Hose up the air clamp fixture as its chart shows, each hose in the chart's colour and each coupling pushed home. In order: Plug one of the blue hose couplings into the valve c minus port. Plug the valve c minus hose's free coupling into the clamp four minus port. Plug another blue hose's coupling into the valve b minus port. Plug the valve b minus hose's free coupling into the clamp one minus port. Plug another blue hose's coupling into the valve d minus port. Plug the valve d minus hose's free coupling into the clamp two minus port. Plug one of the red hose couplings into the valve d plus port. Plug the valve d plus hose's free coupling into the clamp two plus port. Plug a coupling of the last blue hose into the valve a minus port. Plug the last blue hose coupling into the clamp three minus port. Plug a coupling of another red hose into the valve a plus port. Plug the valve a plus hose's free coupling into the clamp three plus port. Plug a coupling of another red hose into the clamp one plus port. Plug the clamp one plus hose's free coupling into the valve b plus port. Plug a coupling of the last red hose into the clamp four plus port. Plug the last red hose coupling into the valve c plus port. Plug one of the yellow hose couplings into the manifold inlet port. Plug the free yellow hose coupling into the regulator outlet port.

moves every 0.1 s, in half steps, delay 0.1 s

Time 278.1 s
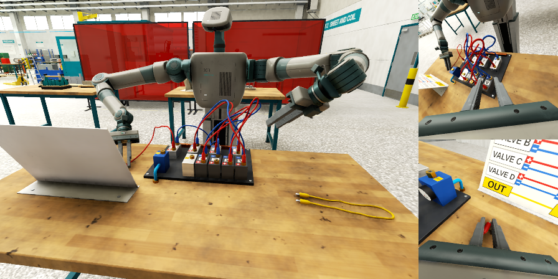C521 R409614463521563425404500473020e347538576 L556557438450566557586528543034e630507475

R497500517501516501500e510544518
R497500517501514501500e508540520
hold
hold
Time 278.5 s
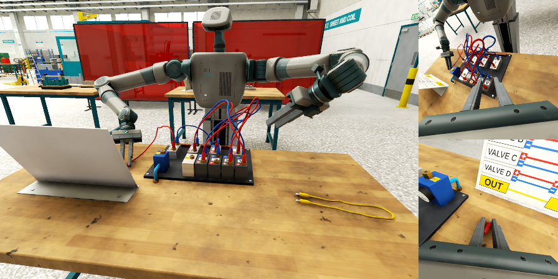C521 R409614466514564425402500482020e348544579 L556557438450566557586528543034e630507475

R500498500500502500500
R500498500
hold
hold
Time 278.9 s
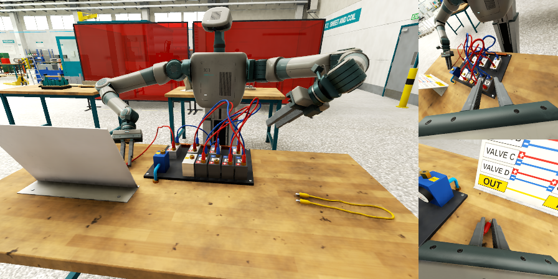C521 R409614466512565425401500484020e349545580 L556557438450566557586528543034e630507475

R500498503500500500521
hold
hold
hold
